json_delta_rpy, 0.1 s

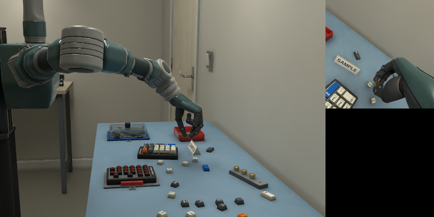R 552 -208 945, 1 0 -100, 100 -3 1, 7, tips 15 34 124, 24 57 125, 6 55 125, -10 43 56, -22 42 51. Base. Camera 297 -1285 1246, 15 97 -20, 99 -15 1

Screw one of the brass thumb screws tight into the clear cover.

{"arm": {"position": {"x": -15.1, "y": 23.6, "z": -0.3}, "rotation": {"roll": 0.0, "pitch": -0.2, "yaw": 0.4}, "grip": 0.00}}
